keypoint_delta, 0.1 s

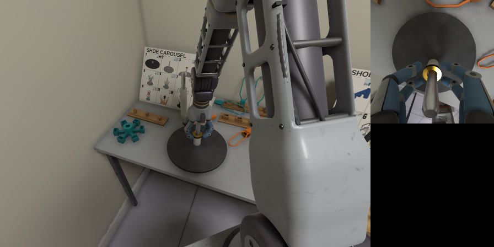R 51 540 503, -3 100 -1, 99 3 17, 39, tips 18 -27 147, 18 27 147, -18 27 147, -18 -27 146. Base. Head -19 44. Camera 593, 0 69 72, 100 0 0

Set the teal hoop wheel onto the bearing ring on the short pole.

R500475500494500499506500501t500497500i500503500m500503500r500497500 B500500500
